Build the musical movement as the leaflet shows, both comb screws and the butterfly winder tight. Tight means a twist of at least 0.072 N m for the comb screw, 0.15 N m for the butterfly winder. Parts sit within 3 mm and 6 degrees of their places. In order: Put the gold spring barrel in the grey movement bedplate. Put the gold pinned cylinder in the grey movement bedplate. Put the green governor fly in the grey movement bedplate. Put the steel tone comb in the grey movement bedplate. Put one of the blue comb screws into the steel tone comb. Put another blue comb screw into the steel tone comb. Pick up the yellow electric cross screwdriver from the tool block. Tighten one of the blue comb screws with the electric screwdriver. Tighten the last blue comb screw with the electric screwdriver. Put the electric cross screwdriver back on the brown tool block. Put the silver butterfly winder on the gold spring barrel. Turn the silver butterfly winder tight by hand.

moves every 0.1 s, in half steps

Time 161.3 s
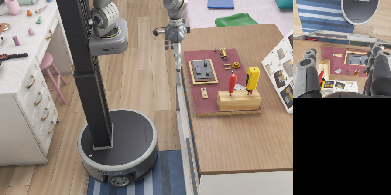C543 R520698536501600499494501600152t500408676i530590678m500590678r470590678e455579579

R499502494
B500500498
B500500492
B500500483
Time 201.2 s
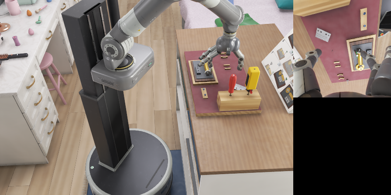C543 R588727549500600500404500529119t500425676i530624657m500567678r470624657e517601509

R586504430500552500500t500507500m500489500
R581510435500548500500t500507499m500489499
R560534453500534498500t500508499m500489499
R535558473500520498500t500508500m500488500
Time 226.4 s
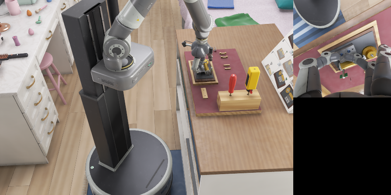C543 R556743568499600502549499587013t500481659i530614666m500517660r470610668e511594534

Ri500507494m500501500r500512491
Ri500505496r500508494
Ri500503497r500505496
Ri500505496
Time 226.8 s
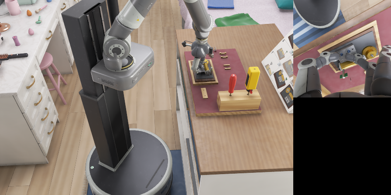C543 R556743568499600502549499587015t500480658i530619662m500518661r470624658e511594534

Ri500505496
Ri500505496r500501499
Ri500505496r500502498
R500500500
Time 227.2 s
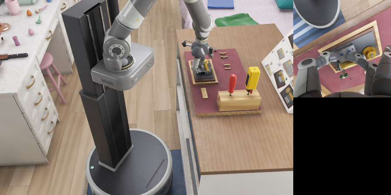C543 R556743568499600502549499587015t500479658i530623659m500518661r470623659e511594534

R500490500
R500476500
R498462500r500503497
R500452500
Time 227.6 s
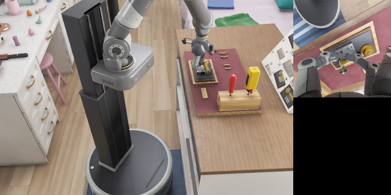C543 R556737568499600502549499587015t500479658i530625657m500518661r470623659e507591533

R500460498498500498500
R500472500496500499500
R500488502
hold
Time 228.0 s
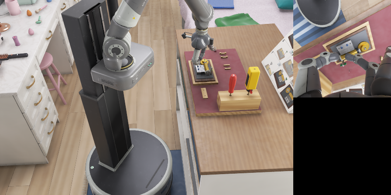C543 R556730568500600500549500587015t500479658i530625657m500518661r470622659e502588533

hold
R500502498
Rt500500501
Rt500492508i500495504m500508507r500499501
Rt500472519i500485512m500531518r500491507
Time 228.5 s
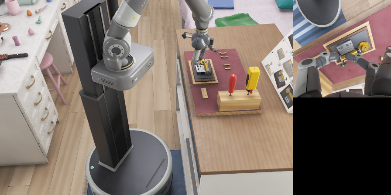C543 R556730568500600500549500587018t500478660i530624658m500520662r470622659e502588533

Rt500445520i500474517m500549519r500480514
Rt500440511i500472517m500556510r500473516
Ri500480510m500538501r500477512
hold
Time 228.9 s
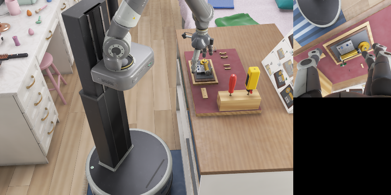C543 R556730568500600500549500587138t500418680i530595677m500579681r470596676e502588533

Rt500489496m500511497
hold
R500500500t500500498i500495500m500499499r500495500
R500486500t500510499i500488500m500489500r500488500
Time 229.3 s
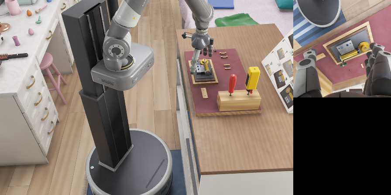C543 R556730568500600500549500587152t500410676i530589678m500588678r470589678e502588533

R500466500i500488500m500489500r500489500
R500436500t500510499i500489499m500490499r500490499
R500412500t500508499i500489499m500490499r500490499
R500398500t500507500i500488500m500489500r500489500
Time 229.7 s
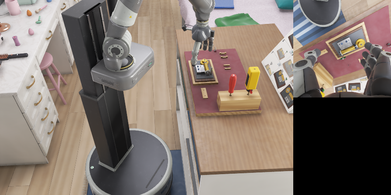C543 R556716568500600500549500587127t500422676i530573678m500573678r470574678e492583532

R502392498t500506500i500487500m500488500r500488500
R511394485500496502500t500507500i500487500m500488500r500488500
R526404468500492502500t500508500i500487500m500488500r500488500
R546432444500488502500t500509499i500487500m500488500r500488500
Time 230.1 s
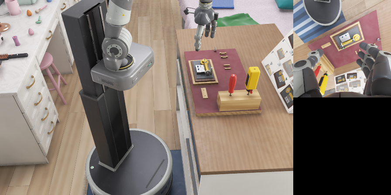C543 R558693565501600500546499589105t500430676i530557678m500558678r470559678e478578531

R562460424498482502500t500509499i500487500m500488500r500488500
R573484414498480500500t500510500i500495500m500490500r500489500
R574498412500480500500t500511500i500495500m500495500r500495500
R572504410500480500500t500511500m500497500r500496500
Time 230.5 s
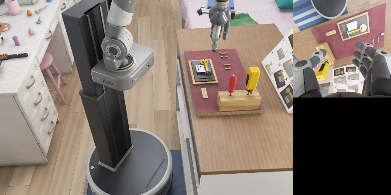C543 R573687547500600500533500595082t500441676i530547678m500546678r470547678e485580526

R572504410498478500500t500511500
R572502410498478498500t500501500m500498500
R570502411500480498500t500508500i500495500m500494500r500494500
R570502413500480498500t500501500i500500501m500499500r500499500
